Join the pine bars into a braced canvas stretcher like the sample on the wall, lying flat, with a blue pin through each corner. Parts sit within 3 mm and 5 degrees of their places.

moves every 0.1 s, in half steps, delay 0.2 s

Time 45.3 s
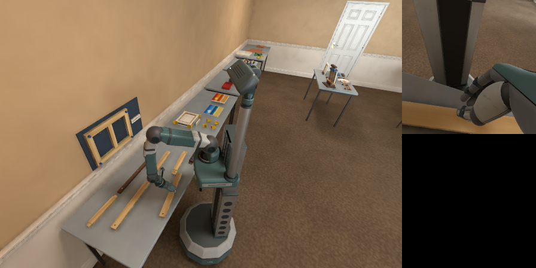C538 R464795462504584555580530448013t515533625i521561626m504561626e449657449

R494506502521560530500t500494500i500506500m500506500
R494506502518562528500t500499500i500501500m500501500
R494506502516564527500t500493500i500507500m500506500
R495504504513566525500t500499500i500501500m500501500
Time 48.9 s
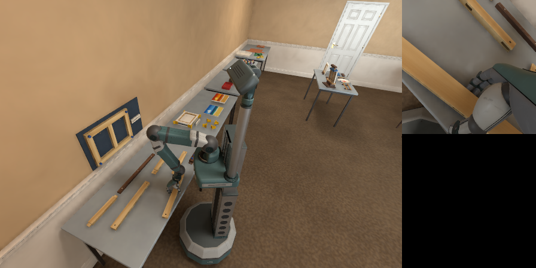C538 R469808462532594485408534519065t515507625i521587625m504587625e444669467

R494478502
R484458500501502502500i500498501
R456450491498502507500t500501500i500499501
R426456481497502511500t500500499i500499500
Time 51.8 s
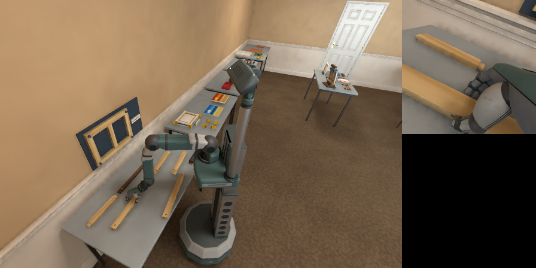C538 R391811440487592462406500534042t515518624i521574625m504575626e443677456

Rt501511498i500493498m500496498
Rt502524494i499487496m500493497
Rt503535489i499482494m500491496
Rt503533490m500490497
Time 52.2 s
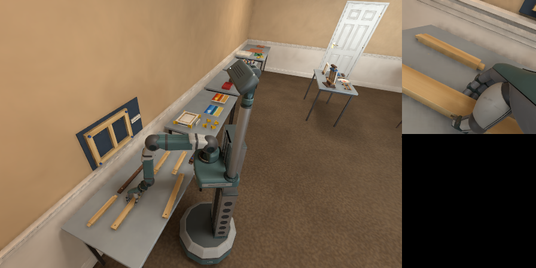C538 R391811440487592462406500534037t515519624i521571625m504571625e443677456

R500494500i500480495m500489497
R500468500
R501436502
R501410510
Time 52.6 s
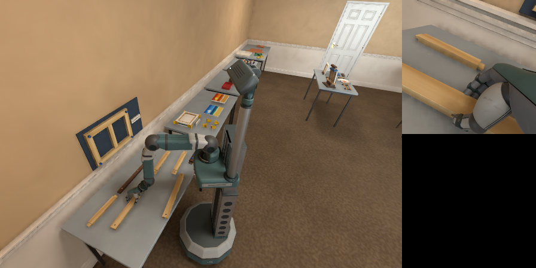C538 R391809440487592462406500534036t515520624i522571625m504572625e443675456

R500398523504500499500
R502408551510500497500
R504428584513502496500
R506458610517504495500
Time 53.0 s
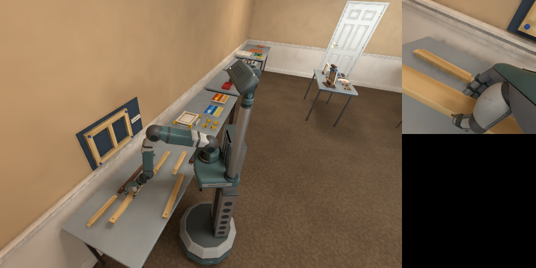C538 R392789446487593466406499534036t515520624i522571625m504572625e448656460

R503482624519502495500
R503496630521502494500
R503500632521502492500
R506500633518502491500
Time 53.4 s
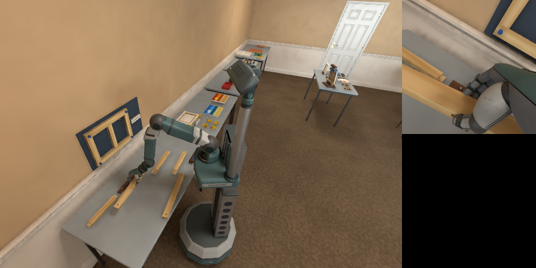C538 R392784470490597479407498536036t515520624i522571625m504572625e450649473

R505502631518502491500
R504510621516502491500
R503522603512502492500
R503540565509500495500
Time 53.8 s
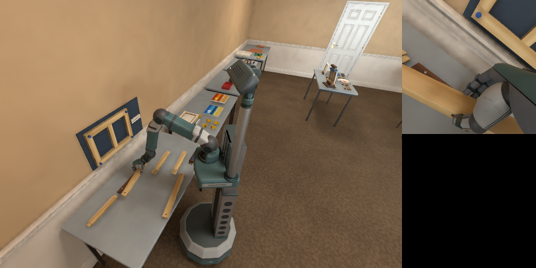C538 R393785497496600491407499537036t515520624i522571625m504572625e452650487

R502556531
R502562508
R501560502
R501560502
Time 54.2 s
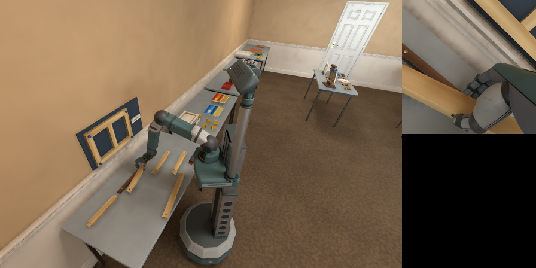C538 R394796506498600495407500537036t515520624i522571625m504572625e450660493

R501560502
R502552501
R502540499t502525494i499485496m501491497
R501522502t501509499i499495499m500497499
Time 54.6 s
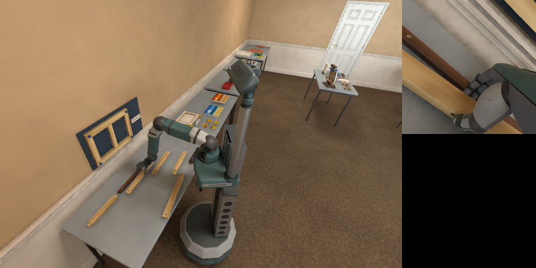C538 R394808506498600495407500537036t515520624i522571625m504572626e447671494

Rt500499500i500501500m500501500
Rt500498500i500504500m500504500
Rt500496499i500505500m500505500
Rt500492500i500510500m500510500
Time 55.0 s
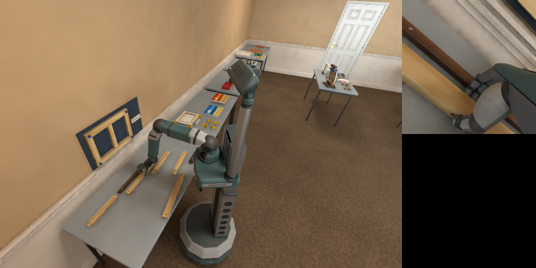C538 R394811506498600495407500537040t515518624i522573625m504573626e447674494

Rt500493500i500508500m500507500
Rt500497500i500504500
hold
Rt500501500
